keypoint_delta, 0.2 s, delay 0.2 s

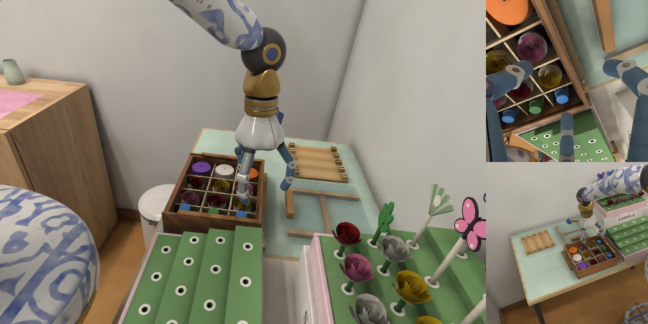R 57 356 459, 6 99 -13, 53 -14 -84, 90, tips 0 -52 147, 47 27 147, -46 27 147. Base. Camera 1247, 4 55 83, 100 -8 0

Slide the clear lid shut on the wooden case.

R550498506491493458511511575t500517500i484490500m516491500 B500500500
